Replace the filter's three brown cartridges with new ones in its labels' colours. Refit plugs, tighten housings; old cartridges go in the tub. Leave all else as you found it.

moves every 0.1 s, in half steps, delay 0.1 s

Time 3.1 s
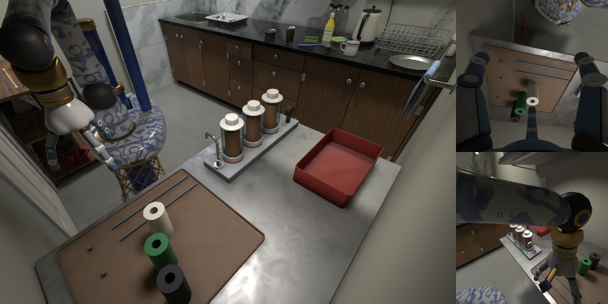C542 R408591355499600500589501546142t500418647i571541647m429541647e378514429

hold
R500494500
R500484500e500484500
R500468500e500466500
R500456500e500458500
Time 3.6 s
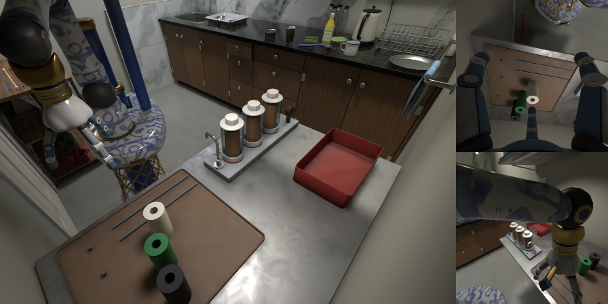C542 R408589355499600500589501546142t500418647i571541647m429541647e378513429

R500448500e499458502
R500452500e500460500
R500460500e500460500
R500464500e500460500
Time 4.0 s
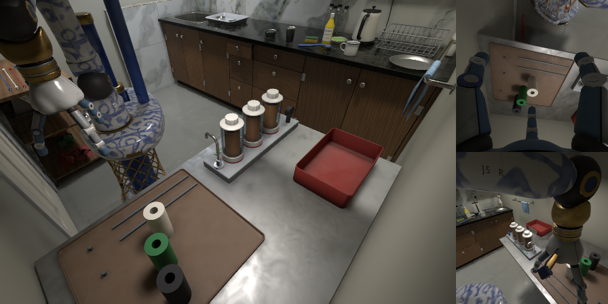C542 R408578355499600500589501546142t500418647i571541647m429541647e378503429

R500460500e500460500
R500460500e500460500
R500464500e500460500
R500474500e501460498
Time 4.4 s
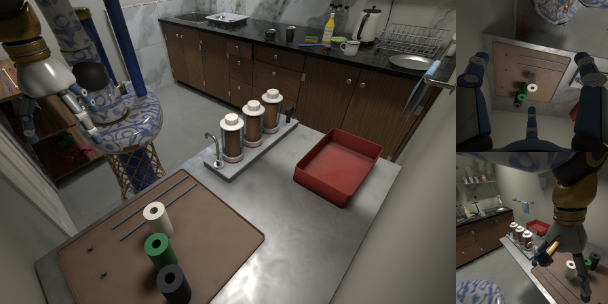C542 R408569355499600500589501546142t500418647i571541647m429541647e378494429

R500488500
hold
hold
hold
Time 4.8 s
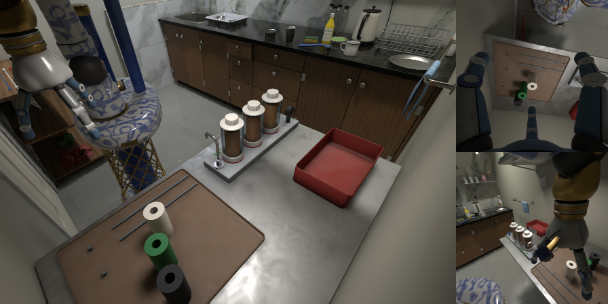C542 R408567355499600500589501546142t500418647i571541647m429541647e378489429

hold
R500498500
B502505504
B506516513
B511528523
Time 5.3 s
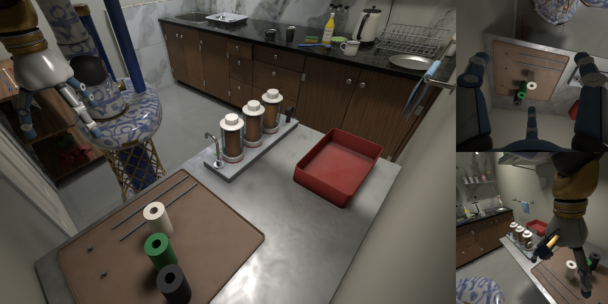C542 R410567355499600500588500547142t500418647i571541647m429541647e379489429

B514539531
B517547537
B519554543
B520558547
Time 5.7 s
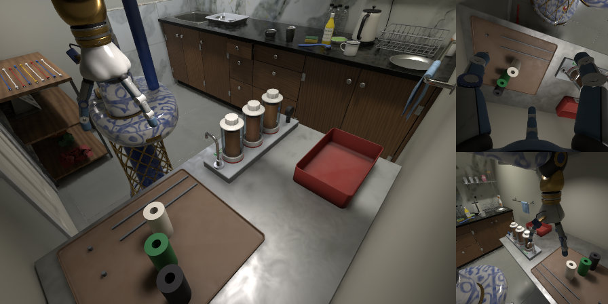C542 R440567363499600500583501555142t500418647i571541647m429541647e398489433

B520558547
B520557546
B518553542
B516546537
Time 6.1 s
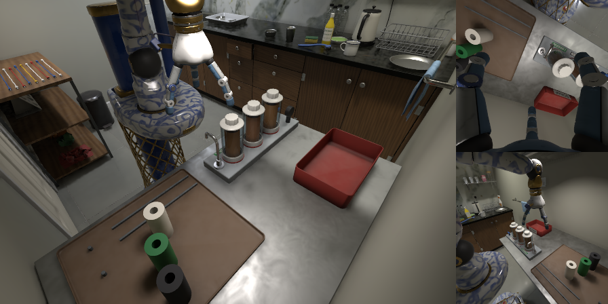C542 R476567378499600500576501566142t500418647i571541647m429541647e429489443

B514537530
B510526521
B505514512
hold
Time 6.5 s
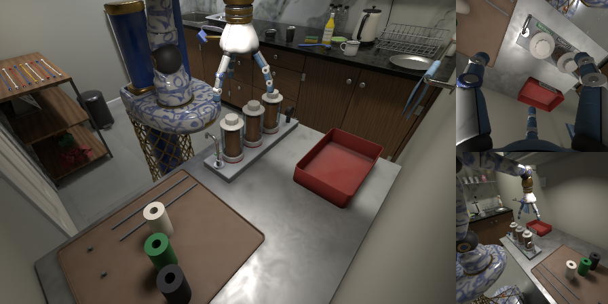C542 R502567392499600500569501573142t500418647i571541647m429541647e448489451

hold
hold
hold
hold
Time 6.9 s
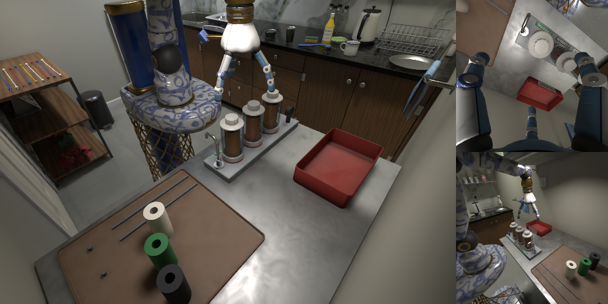C542 R502567392499600500569501573142t500418647i571541647m429541647e449489452

hold
R505484507500506500500t500502500i498499500m502499500
R511468516500514500500t500508500i493496500m507496500
R521474534500522500500t500512500i490494500m510494500
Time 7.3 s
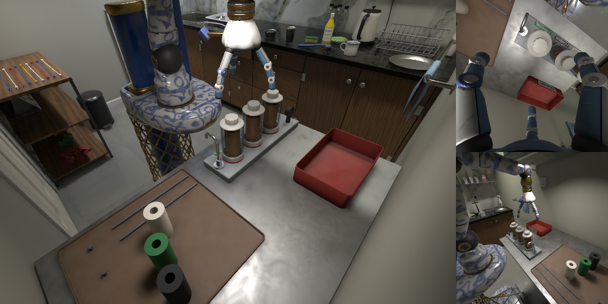C542 R503565393499600500571501570142t500419647i570540647m430540647e449489453

R532490549500528500500t500511500i491495500m509495500
R537504557502532499500t500509500i491495500m509495500
R541516562502534499500t500506500i491495500m509495500
R541524562500534500500t500505500i491495500m509495500
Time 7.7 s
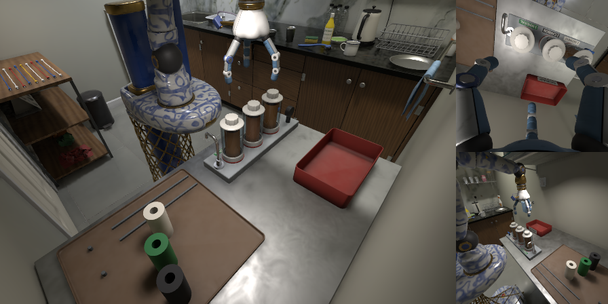C542 R509563403499600500583501556121t500432647i559534647m441534647e448489456

R541526562500534500500t500505500i491495500m509495500
R540530560502534499500t500506500i491495500m509495500
R538532559502534499500t500507500i491494500m509495500
R538532559502536499500t500508500i490494500m510494500
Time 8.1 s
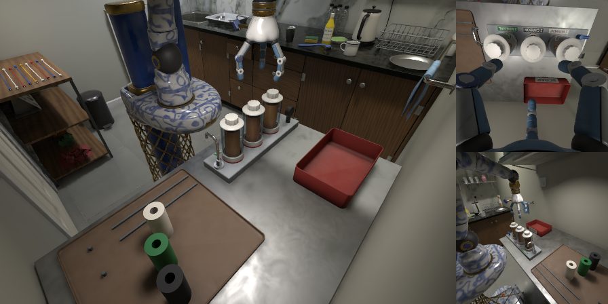C542 R519570418499600500596501529097t500440647i547527647m453527647e450489457

R538534559502536499500t500508500i490494500m510494500
R538538559502534499500t500508500i490494500m510494500
R536540555502534499500t500508500i490495500m510494500
R534544552502534499500t500509500i495497500m505497500
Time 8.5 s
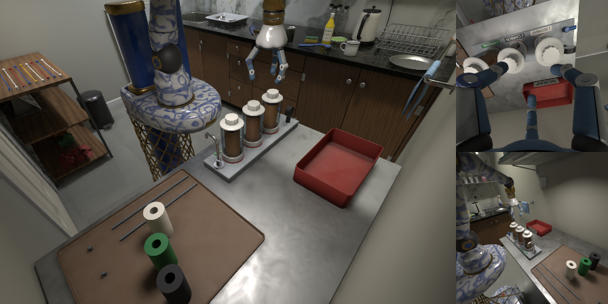C542 R528578431500600500600500503074t500449647i536521647m464521647e454490457

R531546544500532500500t500511500i496498500m504498500
R522542531500526500500t500505499i498499499m502499499
R511534516500522497500t500511498i484491495m516491495
R503518508500532497500t500503500i499499500m501499500
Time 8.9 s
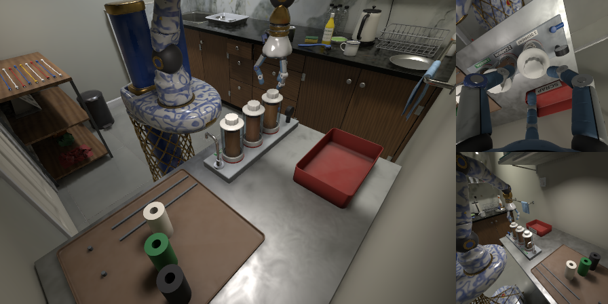C542 R533588440499600500598501480059t500459647i531518647m469518647e460491456

R501504502500548500500i500499500m500499500
R500498500500574500500t500501501i507504502m493504502
R499498498502594499500
R499498498502602499500
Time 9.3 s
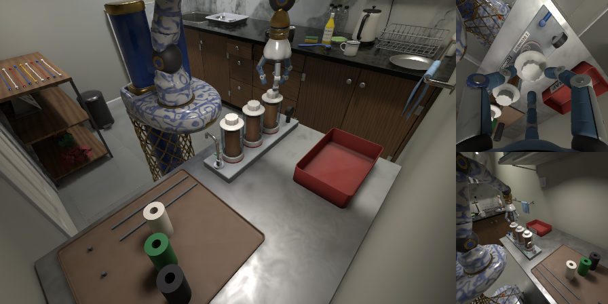C542 R534589440500600499584500446052t500463647i528516646m472516646e461492457

R500500500501604502500
R500500500501604502500
R500500500500606500500
R500498500500606500500
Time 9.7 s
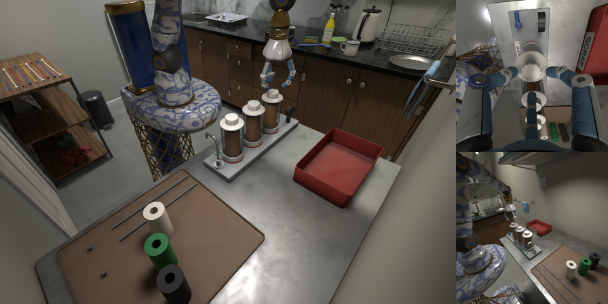C542 R534589440500600500522500402055t500465647i530518647m470517647e462492458

R500500500500604500500
R500500500500604500500
R500500500500604500500
R500500500501604502500
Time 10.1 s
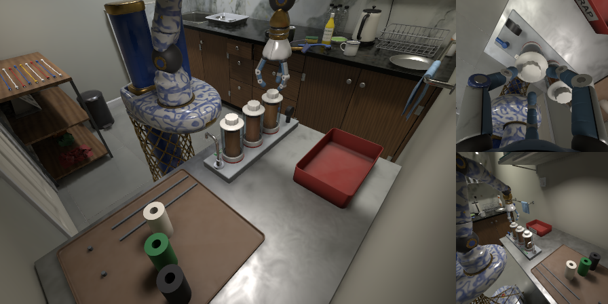C542 R534589440500600500445500416055t500465647i530518647m470518647e462491459

R500500500503604500500
R500498500500604500500
R497498500500596500500
R500500500500558500500
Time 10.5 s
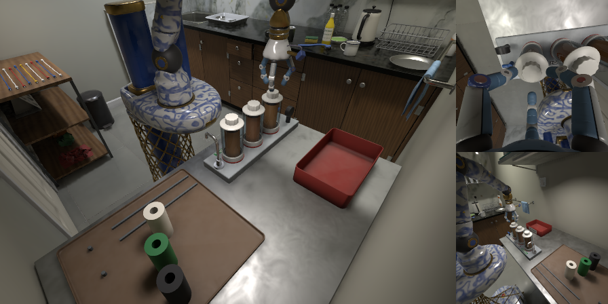C542 R534589440500600500400500490055t500465647i530518647m470518647e462492460

R500500500500520500500
R500500500500504500500
hold
hold
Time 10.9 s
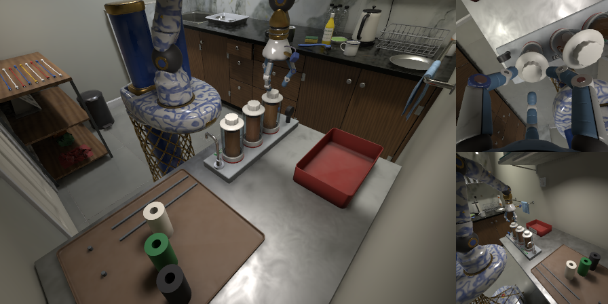C542 R534589440500600500400500508055t500465647i530518647m470518647e462491461

R502508499500506500500
R502518499500512500500
R502528499500510500500
R499530498500506500500
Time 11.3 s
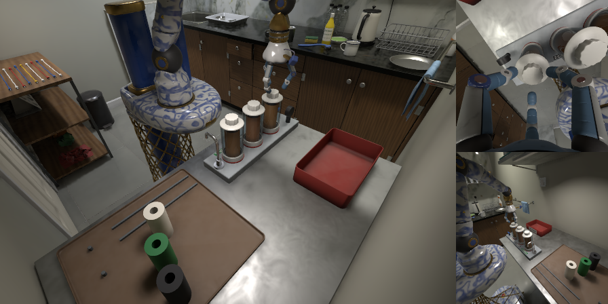C542 R534592440500600500401500514055t500465647i530518647m470518647e463492461

R499528498
R500522500
R500512500
hold
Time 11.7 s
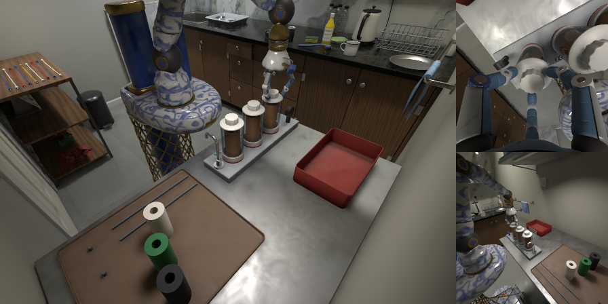C542 R534598440500600500401500516055t500465647i530518647m470518647e466493460

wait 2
Rt500506500i495497500m505497500
Rt500512500i490494500m510494500
Rt500512500i489494500m511494500
Rt500505498i494497498m506497498
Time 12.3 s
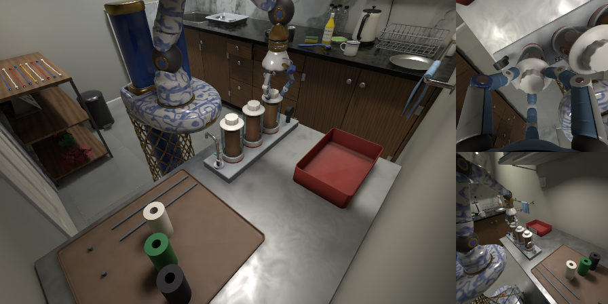C542 R534598440500600500401500515046t500470647i527516647m473516647e466493460

Rt500510494i486492492m517490491
Rt500519489i475486484m527484483
R500500500500494500500t500520490i474485484m529483482
R500500500500480500500t500522489i472484482m532482480
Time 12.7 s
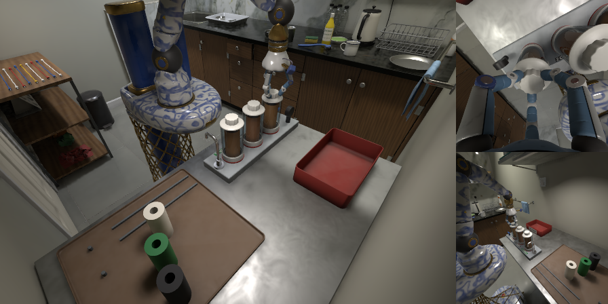C542 R534598440500600500401500515036t500476645i521512645m476514646e466493460

R500500500500466500500t500524487i470483479m535481477
R500500500500456500500t500526486i468482478m536480475
R500500500500464500500
R499498498500482500500
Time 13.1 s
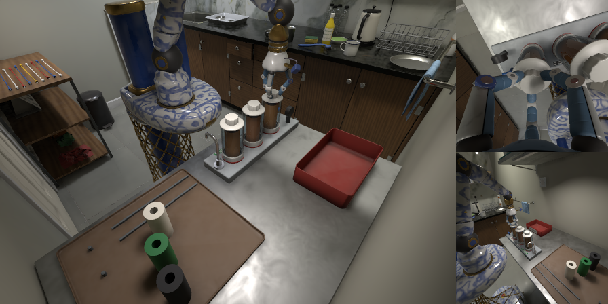C542 R534598440500600500400500492034t500476645i521512645m476513646e466493459

hold
hold
R500498500499478498500
R500498500499452498500
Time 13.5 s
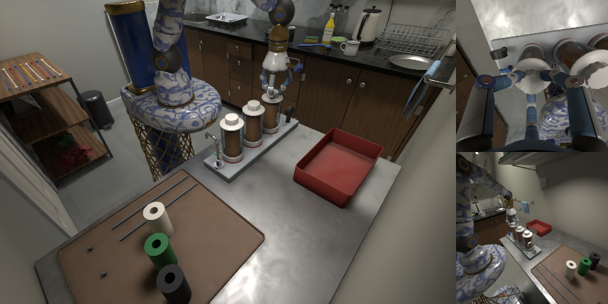C542 R534598440500600501401500484034t500476645i520512645m476513646e466493459

R500498500500428500500t500523488i471484481m534482478
R501496502498408501500t500518491i477487486m529485483
R501496502499396498500t500521489i474485483m532483480
R500496500499396498500t500524488i470483480m535481477
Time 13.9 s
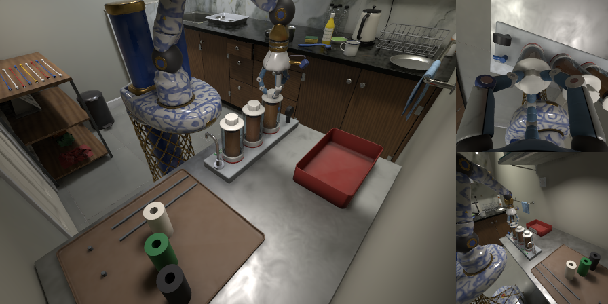C542 R534598440499600500417500445034t500476645i520512645m476513646e466493458

R500496500499396498500t500526486i469482478m536480475
R498496501499394498500
R498496501499396498500
R498496501500398500500
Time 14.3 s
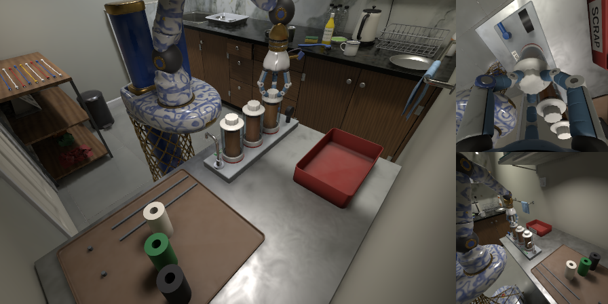C542 R534598441500600500492500400034t500476645i521511645m476513646e465493456

R498496501500396500500
R497496500499396498500
R497496500499396498500
R499496498500396500500
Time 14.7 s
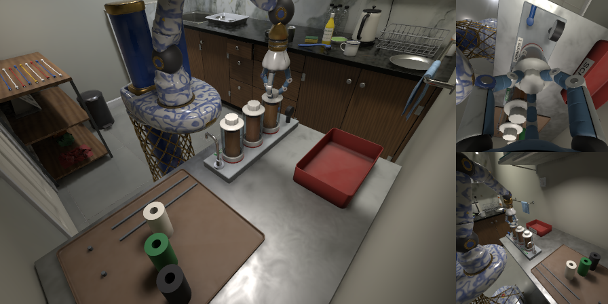C542 R534598441500600500565500424034t500476645i521511645m476513646e465493455

R499496498500396500500
R497496500500398500500
R499498498500396500500
R499498498502396499500i468483478
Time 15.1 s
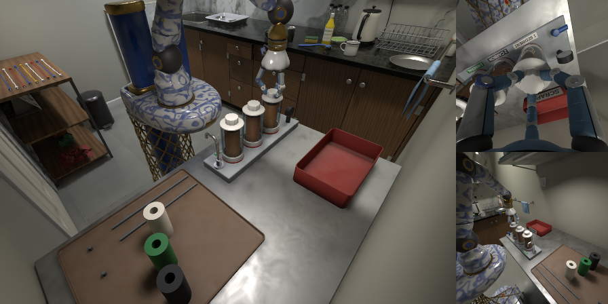C542 R533598441500600500600500494034t500476645i521511645m477513646e464493453

R498496497502396499500
R498496497500396500500
R499498498499396498500
R499498498499396498500
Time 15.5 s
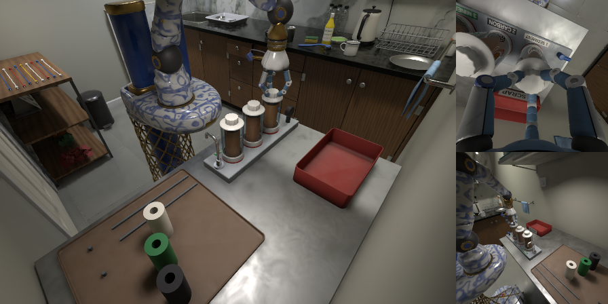C542 R533597441500600500574500567034t500477644i521511645m477513646e463493450

R500498497500396500500
R500498497500396500500
R500498497500396500500
R500498497500396500500e496504476
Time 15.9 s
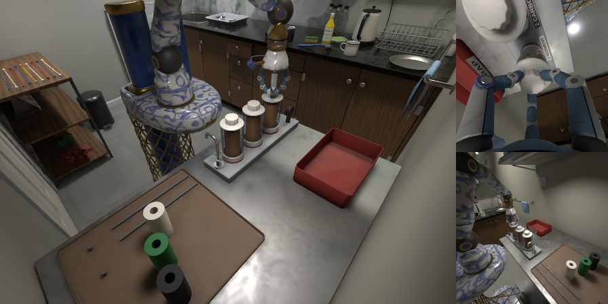C542 R533597440500600500504500600034t500477644i521512645m476513646e462494448

R500498497500396500500
R500498497500394500500
R499498498500396500500
R499498498500396500500
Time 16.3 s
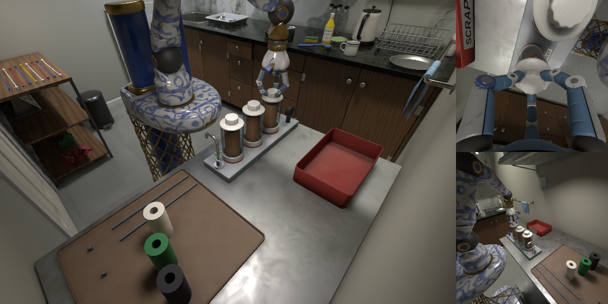C542 R533597440500600500438500579034t500477644i521512645m476513646e462495442

R500498500500398500500
R499500498500404500500e493522441
R499498498500440500500e492522442
R499498498500480500500
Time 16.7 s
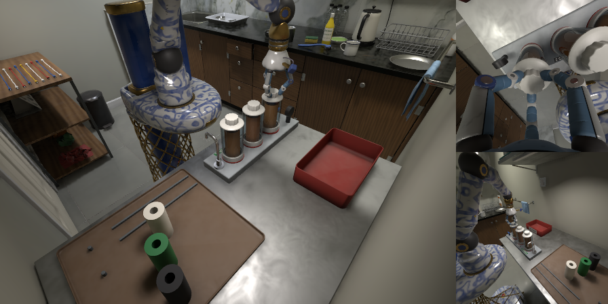C542 R534597440500600500400500504034t500476645i521511645m476513646e461497434

hold
hold
R498498497500500500500t500513494i482491491m520489490e498502494
R497496500t500501500i499500500m500499500e498504490
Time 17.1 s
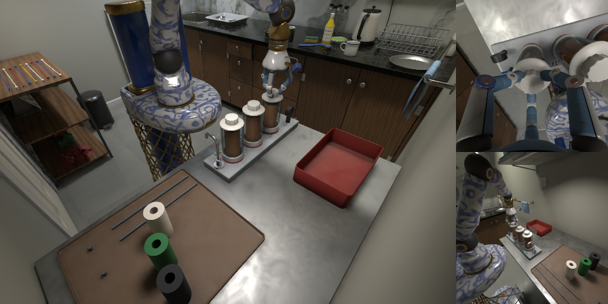C542 R534597440500600500400500495034t500476645i520511645m476513646e461499431

R497496500500506500500t500499500i501500500m499500500e498504490
R499498498500516500500t500499500i501501500m499501500e499504491
R497500500500530500500t500499499i501501499e499506491
R498500501500548500500t500498500i502502500m499501500
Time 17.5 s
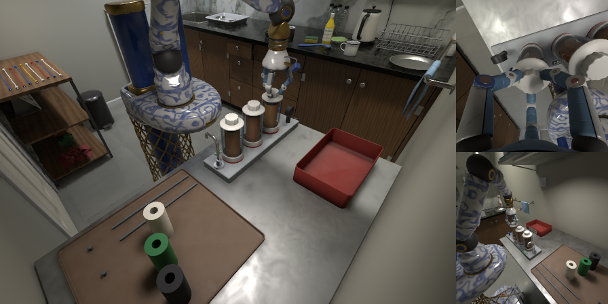C542 R534597440500600500400500500039t500473645i522512645m473514646e460500429

R500500503500572500500t500493501i508505501m495503500
R499500506500592500500t500491501m494504500
R500500503500600500500t500494501m496503500
R500500500500600500500m499501500
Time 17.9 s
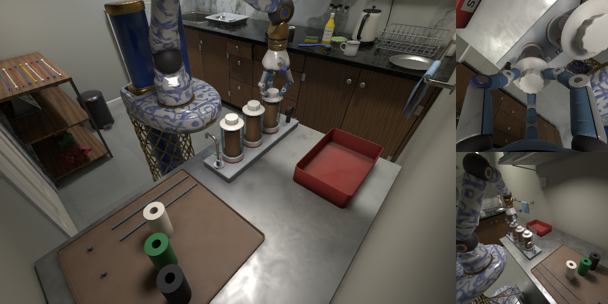C542 R534597440500600500413500550050t500468646i527516646m470517646e460498433

R500498500501600502500
R500498500500600500500i501501500
R500500500500602500500
R500500500500602500500
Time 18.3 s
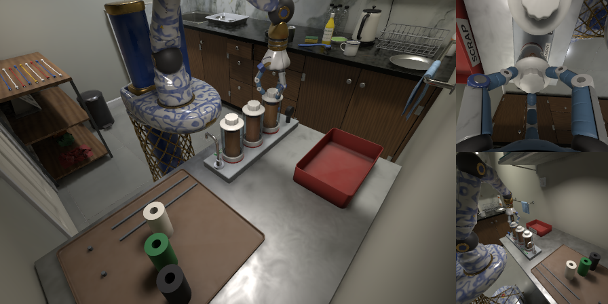C542 R534597441500600500464500593054t500465646i530517646m469518646e461495440

R500498500500600500500
R500498500500602500500t500499500
R500500500500602500500
R500500500500602500500
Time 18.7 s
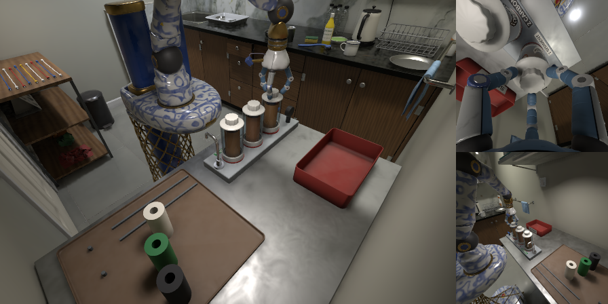C542 R533597441500600500548500588055t500465646i530518646m469518646e462494445

R500500500500600500500
R500500500503600500500
R500498500502602499500
R500498500500602500500
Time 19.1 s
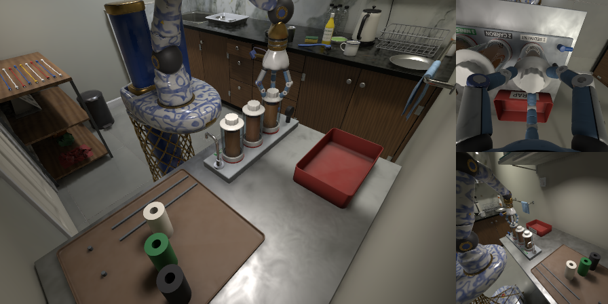C542 R534597441500600500596500529055t500464646i530518646m469518646e463494448

R500500500501600502500
R500500500501600502500
R500500500500602500500
R500498500500602500500
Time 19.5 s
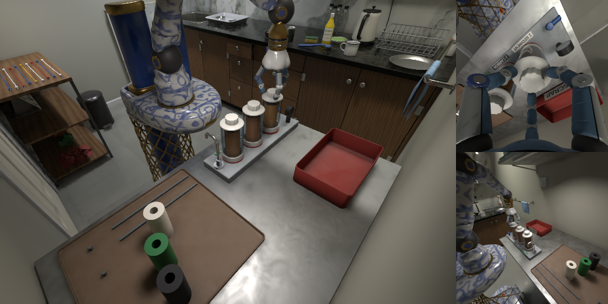C542 R534597440500600500592500462055t500464646i530518646m469518646e464493451

R500500500500600500500
R499500498500602500500
R498500501500600500500
R500498500500600500500
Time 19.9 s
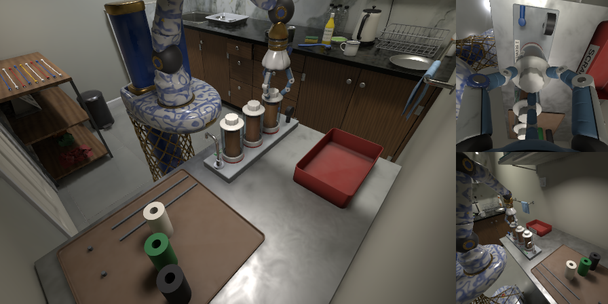C542 R534597440500600500529500404055t500464646i530518646m469518646e464493454

R500498500500602500500
R500500500500600500500
R500500500500600500500
R500500500500602500500
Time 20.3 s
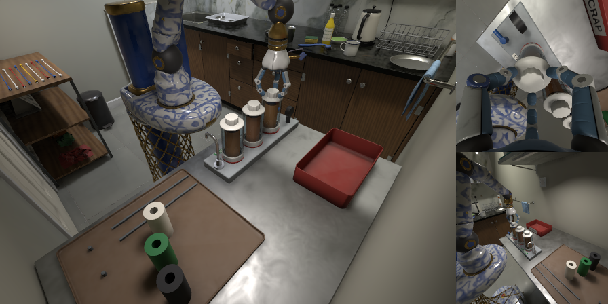C542 R534597440500600500463500407055t500464646i530518646m469518646e465493456

R500500500502602499500
R500500500502602499500
R500498500501600502500
R500498500501594502500
